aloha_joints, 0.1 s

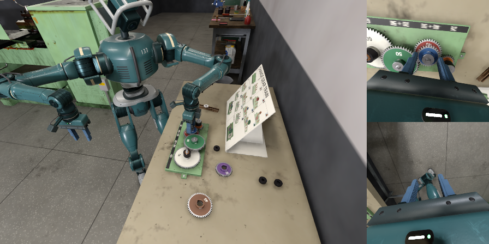R joints 109 86 -109 133 -89 89 79, 310 -330 112, 0 0 -100, -52 -85 0, 50. L joints 81 41 -86 106 -97 90 108, 440 152 70, 0 0 -100, -69 73 0, 50. Torso joints 392. Base. Camera 1025 -161 687, -68 32 -66, 44 90 -3
[1.422, 0.709, -1.508, 1.848, -1.690, 1.569, 1.892, 0.45, 1.905, 1.496, -1.905, 2.327, -1.554, 1.553, 1.374, 0.46, 0.392, 0.000, 0.000, 0.000]

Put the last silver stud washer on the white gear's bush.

[1.438, 0.710, -1.497, 1.853, -1.672, 1.587, 1.895, 0.45, 1.905, 1.497, -1.905, 2.327, -1.555, 1.553, 1.373, 0.46, 0.392, 0.000, 0.000, 0.000]
